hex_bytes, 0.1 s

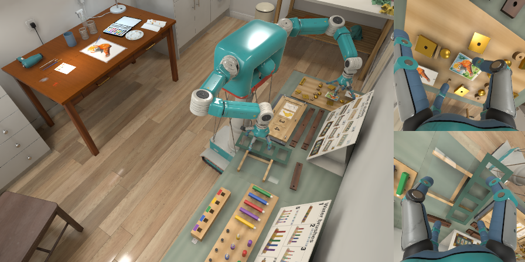R 268 1085 830, -1 100 0, 68 1 73, 118, tips 0 -66 123, 67 0 123, 0 66 123, -66 0 123. L 858 1167 1276, 0 100 0, -80 0 -61, 65, tips 0 40 123, 96 0 109, 0 -39 123, -92 0 113. Base. Camera 1246, -3 77 64, 100 4 0

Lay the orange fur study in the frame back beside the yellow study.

8008008008008008001068008008008008008008008008008008008008837067FF7F57F871D7A0800800800800800800800800800800800800800800800
